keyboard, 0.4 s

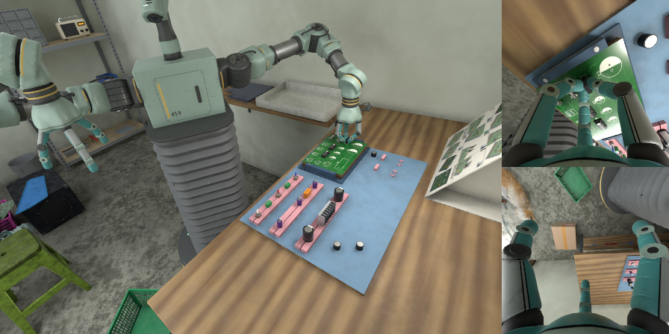R -470 306 531, 0 100 0, 96 0 28, 142, tips 0 -82 147, 71 41 147, -71 41 147. L 332 568 901, 2 100 -2, 75 -3 -66, 2, tips 0 10 146, 5 -6 143, -6 -6 144. Base. Camera 624, -7 59 80, 99 12 0

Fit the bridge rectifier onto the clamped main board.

L> f2 s1 z13 thumb 0 6 4 index 5 -4 6 middle -6 -4 7
